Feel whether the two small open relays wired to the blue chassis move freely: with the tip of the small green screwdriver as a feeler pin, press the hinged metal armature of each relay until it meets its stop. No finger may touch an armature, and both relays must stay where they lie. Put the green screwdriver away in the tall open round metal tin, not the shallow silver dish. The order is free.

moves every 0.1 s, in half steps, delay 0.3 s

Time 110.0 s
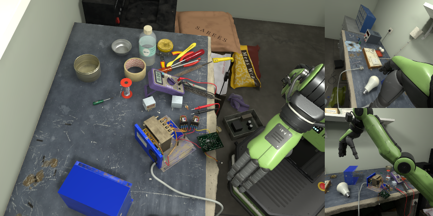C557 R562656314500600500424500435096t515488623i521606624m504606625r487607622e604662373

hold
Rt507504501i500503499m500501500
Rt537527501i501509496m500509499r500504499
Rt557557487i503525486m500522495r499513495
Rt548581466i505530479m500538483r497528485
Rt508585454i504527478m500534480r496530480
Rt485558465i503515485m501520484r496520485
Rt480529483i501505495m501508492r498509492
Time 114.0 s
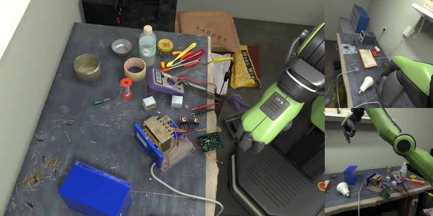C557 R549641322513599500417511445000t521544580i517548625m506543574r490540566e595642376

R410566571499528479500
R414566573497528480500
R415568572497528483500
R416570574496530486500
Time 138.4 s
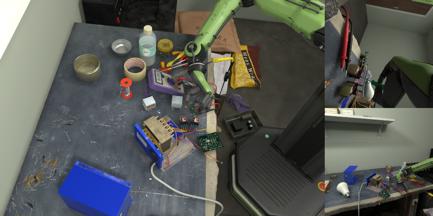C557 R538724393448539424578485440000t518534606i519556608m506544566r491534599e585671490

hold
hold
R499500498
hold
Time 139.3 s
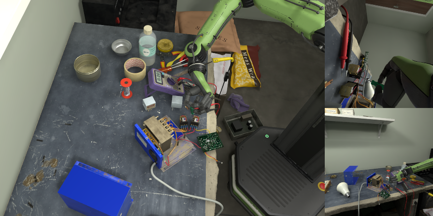C557 R538724393448539424578485440000t518534606i519556608m506544566r491534599e585671490

hold
R500502500
R500504500
R500504500498502501500
hold
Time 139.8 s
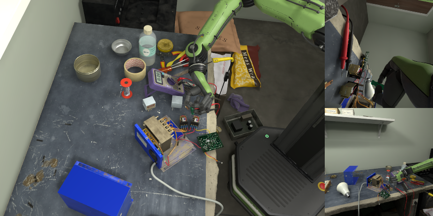C557 R538725393447539424578486439000t518534606i519556608m506544566r491534599e585671490

hold
hold
R503500501
R503502501
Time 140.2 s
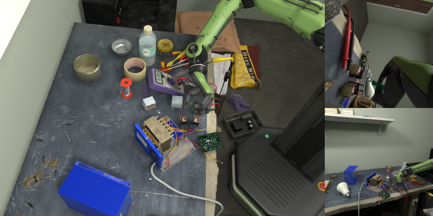C557 R538725393447538424578486438000t517535606i519556608m506544566r491534599e585673490

hold
R500504500
R500504500
R502504499501502502500
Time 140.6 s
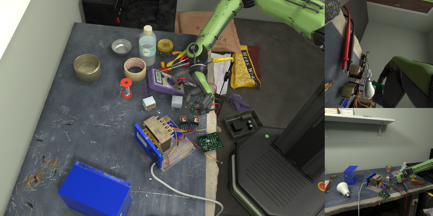C557 R539725393446538425577486438000t517535606i519556608m506544566r491534599e586672490

R502502499
hold
R500504500
R500504500
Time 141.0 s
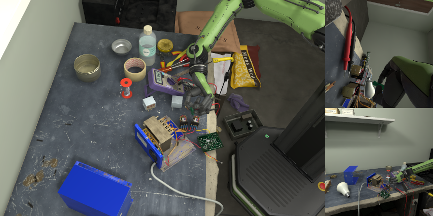C557 R539726393445538425577487437000t517535606i519556608m506544566r491534599e586672490

R502504499
hold
hold
Rr500501501
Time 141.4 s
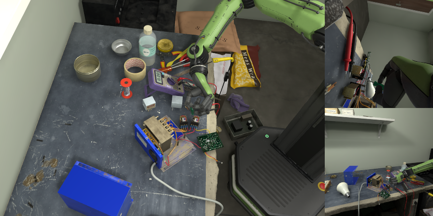C557 R539727393445538425577487437000t517535606i519556608m506544566r491534599e586673490

hold
Rr499502502
hold
hold
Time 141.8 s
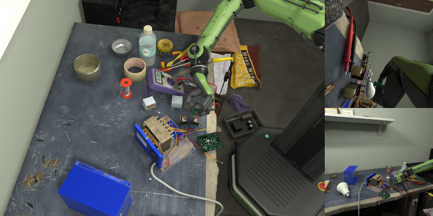C557 R539727393445538425577487437000t517535606i519556608m506544566r491534599e586673490

hold
R502502499
hold
R503504501
hold
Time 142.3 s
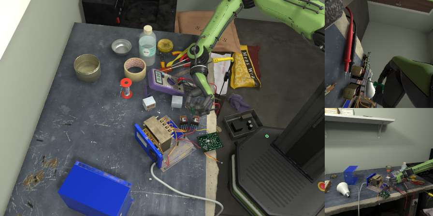C557 R539727393445538425577487437000t517535606i519556608m506544566r490536600e586673490

Rr501498498
hold
Rr502497497
Rr502498498
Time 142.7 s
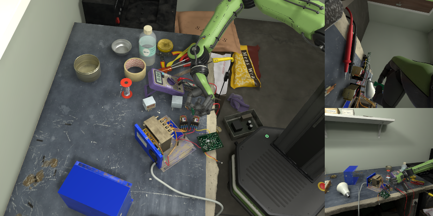C557 R539727393445538425577487437000t517535606i519556608m506544566r490535600e586673491

Rr501499500
Rr500500501
R502502499
R503502498
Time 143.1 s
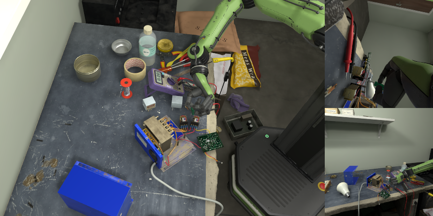C557 R539727393445538425577487437000t518535606i519556608m506544566r492533598e586673491

hold
hold
Rr498502501
Rr498504502
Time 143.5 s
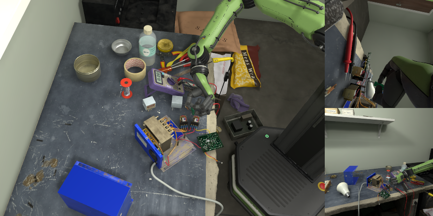C557 R540727393445538425577487437000t518535606i519556608m506544566r491533598e586673491

Rr498504503
Rr500503502
Rr500501501
Rr501498500
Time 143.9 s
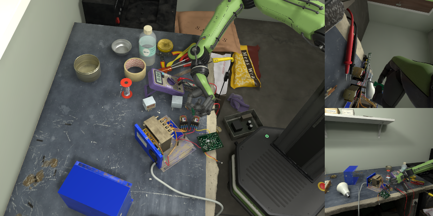C557 R540727393445538425577487437000t518535606i519556608m506544566r490536600e586673491

hold
hold
R498490501499496498500r501499498
R494480501500494496500r501498497
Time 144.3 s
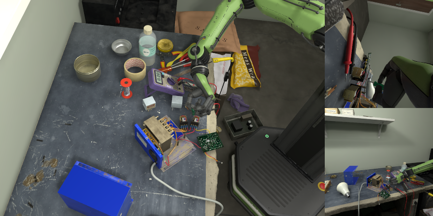C557 R540727393445538425577487437000t518535606i519556608m506544566r490536601e586673491

R485472498503496493500r501498496
R474468493506502494500r500499497
R461470491506512494500r499500499
R452478495506522494500r498501502
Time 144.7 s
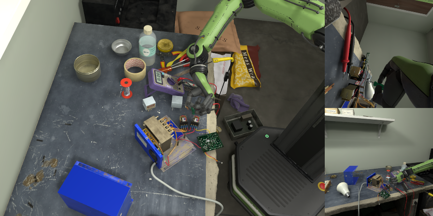C557 R539725393448539424578485440000t518534606i519556608m506544566r491534598e584670490

R449490501505528492500
R452498506502530492500
R460506508501530490500r501500501
R469512507500530488500r501500502
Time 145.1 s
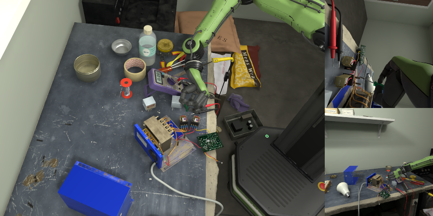C557 R530719392443545431571485431000t518534606i519556608m506544566r490534598e582667488

R480516506500528488500r501501502
R488518503500524488500r501501502
R497514499498518489500
R502512496498514489500r500501500
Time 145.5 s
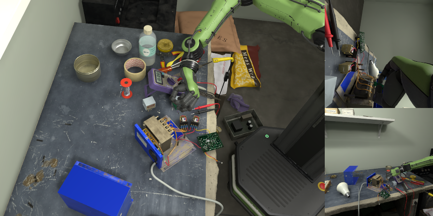C557 R522721394433550445553480418000t518534606i519556608m506544566r490534600e584670489

R505508497500510493500
R506506499500506496500
hold
hold
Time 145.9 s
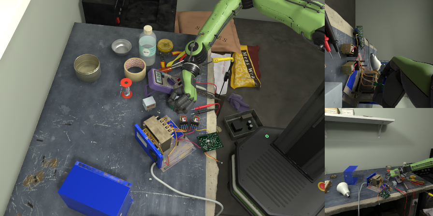C557 R521725394431555454540476412000t518535606i519556608m506544566r491535600e585673489

R500500500502500499500r499499499
Rr499498499
Rr499498498
hold
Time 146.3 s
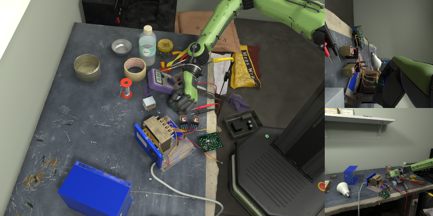C557 R522725394431556454539475411000t518535606i519556608m506544566r491535600e585673490

hold
R503504498497500502500r501501501
R505508497496500505500
R506510499496500505500
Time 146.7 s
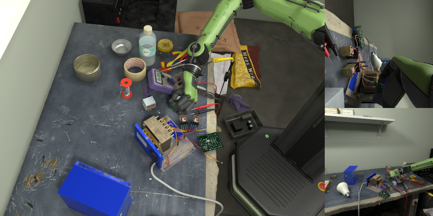C557 R522725394431556455538475411000t518534606i519556608m506544566r490533598e585673490

R504508500
R502506499
R502504499500502500500r499501501
R502502499r499501502
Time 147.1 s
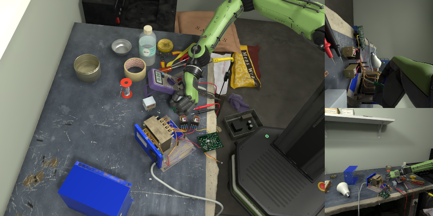C557 R523726394430553453539474412000t518534606i519556608m506544566r491534599e587677490

Rr499502502
R503502501
hold
hold
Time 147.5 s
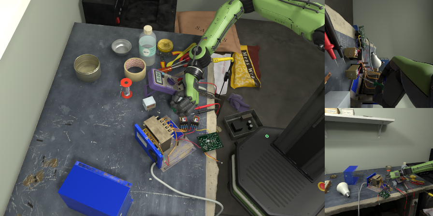C557 R523727394429553454538474411000t518534606i519556608m506544566r490535600e587678490

hold
hold
hold
R502498499
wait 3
R502502499
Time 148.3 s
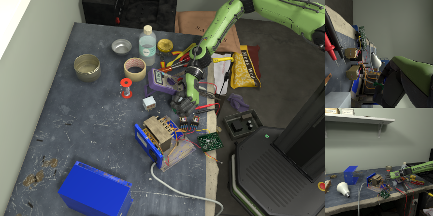C557 R523727394429553454538474411000t518534606i519556608m506544566r489536600e587678490

R504504500498500501500
R504506500
R504506500
hold
R502504499500502500500
R502504499
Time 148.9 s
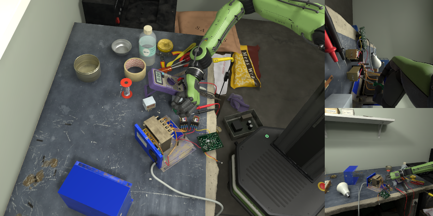C557 R524728394429553453538473412000t518534606i519556608m506544566r489536600e588680490

R502504499
R503502501
R504502500r501499499
Rr502497498
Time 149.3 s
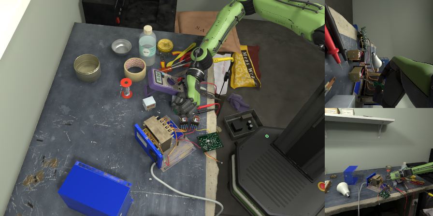C557 R524729394428553454537473411000t518534606i519556608m506544566r489536600e589681490

Rr502497497
R500502500r502497497
hold
R499500498r499501501
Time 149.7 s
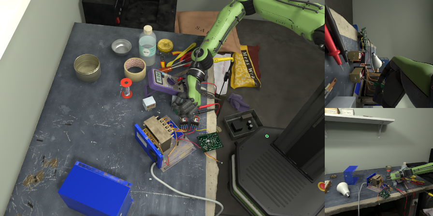C557 R525729394428553454537473411000t518535606i519556608m506544566r491534599e589681491

R494488499502498499500
R488478500502496496500
R490482499r499502502
R496494500502498499500r499503503
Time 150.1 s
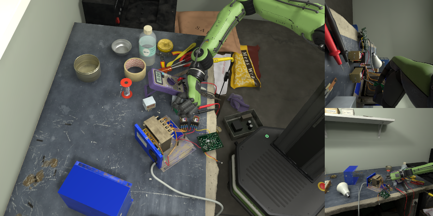C557 R524728394429553454538474411000t518535606i519556608m506544566r491533598e588680490

R500498500r499504504
hold
Rr500502502
Rr501499500
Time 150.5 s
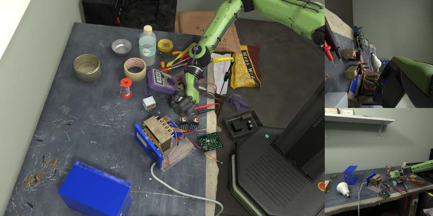C557 R523726394431555453539474412000t518535606i519556608m506544566r490535600e586676490

R497498499
R490484499502500499500
R478468499
R457458503503506508500
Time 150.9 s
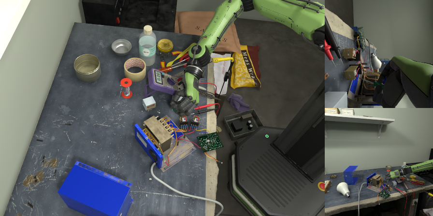C557 R523726394431555453539474412000t518535606i519556608m506544566r490536601e586676490

R435454510502516518500
R419448518503526527500
R408440527500534531500
R405436533499536532500
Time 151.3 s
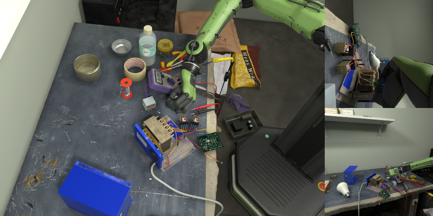C557 R514718395426552458536478409000t518535606i519556608m506544566r491535601e583671489

R406434542499538532500
R410438549499542529500
R410440556497544525500
R412446562495546522500
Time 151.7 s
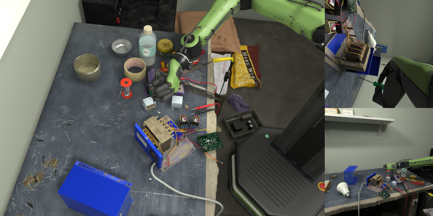C557 R497706401410536475519483403000t518535606i519556608m506544566r491535601e583675487

R409454569494550520500
R408470572493552516500
R404482572494552509500
R399498568496554500500r500499498
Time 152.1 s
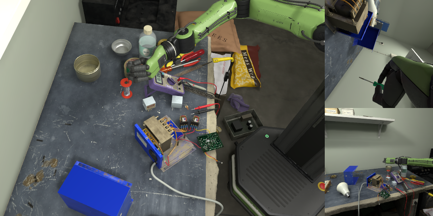C557 R477693415402520506491481402000t518535606i519556608m506544566r491535601e582686482

R395506559496552490500r499498496
R400508548499548479500r499498495
R413502545502540473500
R437496546504532469500r500499500
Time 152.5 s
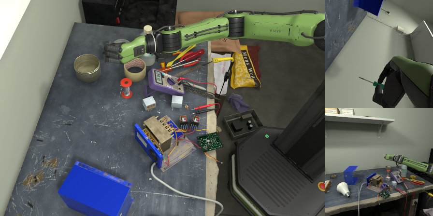C557 R455691434413518545452477415000t518535606i519556608m506544566r490534599e574699462

R458490550503524467500r500501504
R477488550501518468500
R490490544501514471500
R498494539498510475500
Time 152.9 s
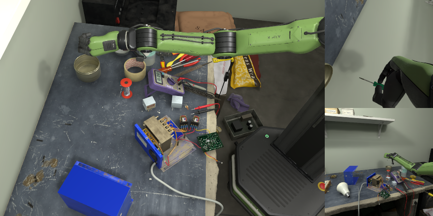C557 R442692442430532563431490429000t518535606i519556608m506544566r490533597e562688440

R504496528497506480500
R503498517500504488500
hold
hold
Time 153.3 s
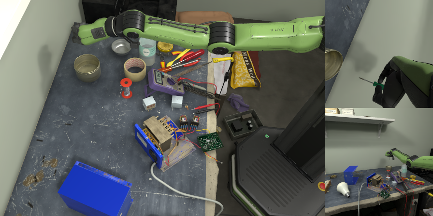C557 R440691451443545569424504435000t518535606i519556608m506544566r490534599e557674436

R500498500500500500500
hold
hold
R502500499
